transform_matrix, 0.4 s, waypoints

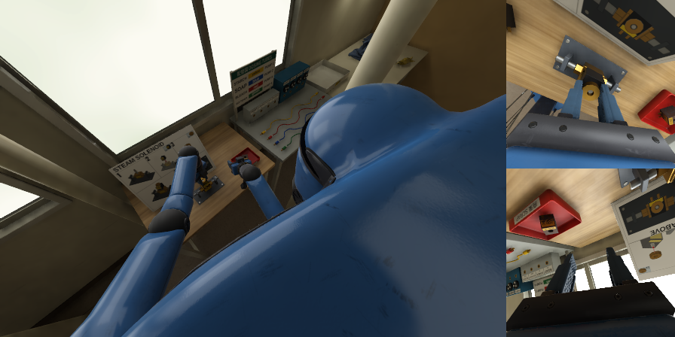R 503 -318 164, 78 -18 -60, 32 94 13, 52. L 557 -137 122, 0 0 -100, 32 -95 0, 29. Base. Camera 80 -47 906, 38 -36 -85, -69 -72 0
right matrix: -0.540 0.321 0.778 0.503 0.294 0.938 -0.183 -0.318 -0.789 0.130 -0.601 0.164; gripper: 0.052
left matrix: 0.948 0.319 0.002 0.557 0.319 -0.948 0.003 -0.137 0.003 -0.002 -1.000 0.122; gripper: 0.029
base: 0.000 0.000 0.000

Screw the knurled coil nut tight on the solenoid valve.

right matrix: -0.540 0.321 0.778 0.502 0.295 0.938 -0.183 -0.318 -0.789 0.131 -0.601 0.164
left matrix: 0.937 -0.349 0.003 0.556 -0.349 -0.937 0.001 -0.138 0.002 -0.002 -1.000 0.122; gripper: 0.000
